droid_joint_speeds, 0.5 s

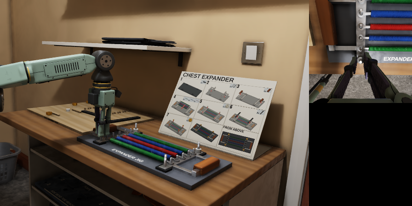R joints 116 106 -78 95 -72 100 -18, 433 -463 64, 0 0 -100, 0 -100 0, 17. Torso joints 557. Base. Camera -180 -1231 354, 75 64 -19, 66 -75 5

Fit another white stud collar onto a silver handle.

[0.01, -0.01, 0.00, 0.03, 0.00, -0.01, 0.02, 0.93, 0.000, 0.000, 0.000, 0.000]
